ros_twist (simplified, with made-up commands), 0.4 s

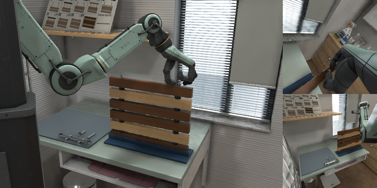R 154 -641 1040, 1 0 -100, -28 -96 0, 11, tips 22 35 129, 23 77 131, 8 53 88, -13 48 78. Base. Camera -745 -152 1342, 89 -33 -31, -34 -94 1

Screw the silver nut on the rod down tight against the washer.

twist: {linear: {x: 0.004, y: 0.008, z: -0.006}, angular: {x: 0.01, y: 0.03, z: 0.33}}
gripper: {position: 0.010}
thumb: {thumb_x: 0.000, thumb_y: 0.000, thumb_z: 0.000}
index: {index_x: 0.000, index_y: 0.000, index_z: 0.000}
middle: {middle_x: 0.000, middle_y: 0.000, middle_z: 0.000}
ring: {ring_x: 0.000, ring_y: 0.000, ring_z: 0.003}
cmd_vel: {linear: {x: 0.000, y: 0.000}, angular: {z: 0.000}}
